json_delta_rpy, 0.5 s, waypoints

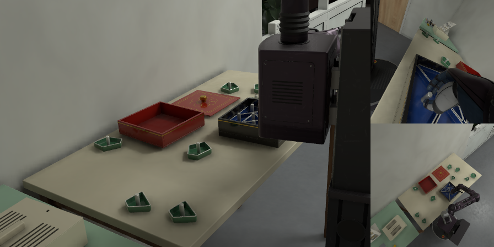R 177 -408 59, -6 10 -99, 59 81 5, 19, tips 13 24 104, 20 55 106, 5 56 105, -9 34 53, -18 33 48. Base. Camera -145 999 673, 40 -83 -40, -91 -40 -8

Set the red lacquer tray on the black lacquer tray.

{"arm": {"position": {"x": 0.1, "y": 0.3, "z": 48.7}, "thumb": {"thumb_x": 0.0, "thumb_y": 0.2, "thumb_z": 0.1}, "index": {"index_x": -0.2, "index_y": 0.6, "index_z": 0.0}, "middle": {"middle_x": 0.0, "middle_y": 0.5, "middle_z": 0.0}, "ring": {"ring_x": 0.0, "ring_y": -0.3, "ring_z": 1.5}, "little": {"little_x": 0.1, "little_y": -0.1, "little_z": 1.3}}, "base": {"forward": 0.0, "left": 0.1, "turn_left": 0.0}}
